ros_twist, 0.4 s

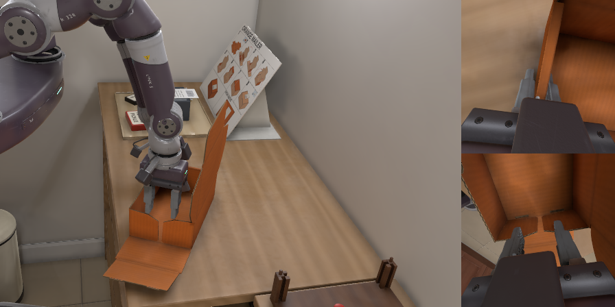R 441 -128 93, 0 0 -100, 99 -14 0, 48. L 470 83 24, 41 -1 -91, -14 -99 -5, 15. Base. Camera 574 -1072 788, 0 87 -49, 99 5 11

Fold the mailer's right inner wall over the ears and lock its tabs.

right_twist: {linear: {x: -0.050, y: -0.143, z: 0.033}, angular: {x: 0.01, y: 0.00, z: -1.52}}
right_gripper: {position: 0.022}
left_twist: {linear: {x: 0.000, y: 0.000, z: 0.000}, angular: {x: 0.00, y: 0.00, z: 0.00}}
left_gripper: {position: 0.007}
cmd_vel: {linear: {x: 0.000, y: 0.000}, angular: {z: 0.000}}
